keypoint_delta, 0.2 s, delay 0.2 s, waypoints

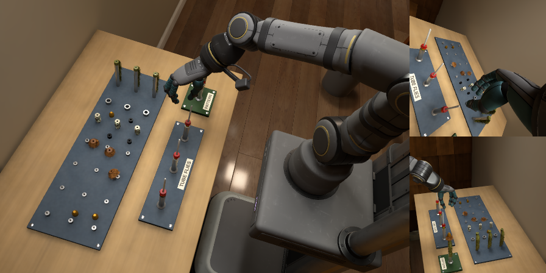R 51 619 495, 0 100 6, -98 1 -18, 20, tips 12 23 105, 20 55 105, 5 56 106. Base. Camera 802, 14 84 53, 99 -16 0

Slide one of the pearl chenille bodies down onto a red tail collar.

R445538502502501501493500500t500500500i500501500 B501500499
